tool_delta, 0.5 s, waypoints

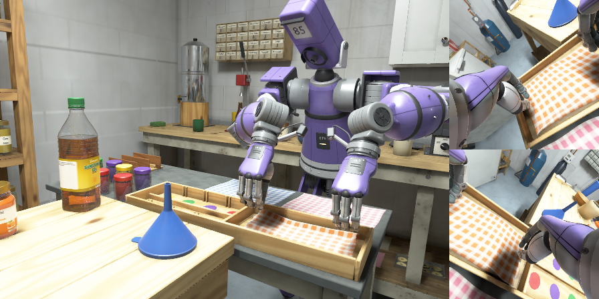R 91 262 729, 7 99 11, -51 13 -85, 5, tips 16 38 123, 21 58 125, 4 58 125, -13 59 122. L 254 262 627, 7 99 10, 57 -13 81, 4, tips 15 -38 123, 21 -56 125, 4 -57 125, -13 -59 122. Base. Camera 333, 0 18 98, 100 -3 0

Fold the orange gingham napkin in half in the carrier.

R500511543507500500503t499498501i499501501m500501500r500500500 L500490544492500500505t500503501i500498500m500499500r500500500
